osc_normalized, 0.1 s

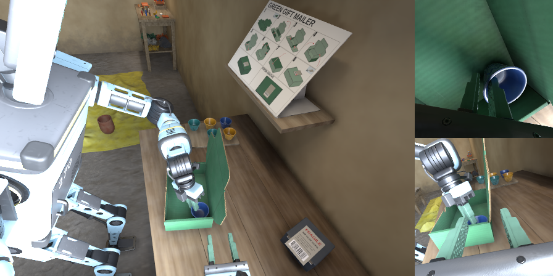R 546 -232 938, 0 99 -14, 100 0 0, 50. L 481 -62 823, 21 -22 -95, 69 -66 30, 14. Base. Camera 445 -442 1553, 12 71 -69, 99 -11 6

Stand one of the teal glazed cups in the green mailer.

[0.000, 0.000, 0.000, 0.000, 0.000, 0.000, 0.10, -0.008, 0.010, 0.062, 0.000, 0.000, 0.000, 0.74, 0.000, 0.000, 0.000]
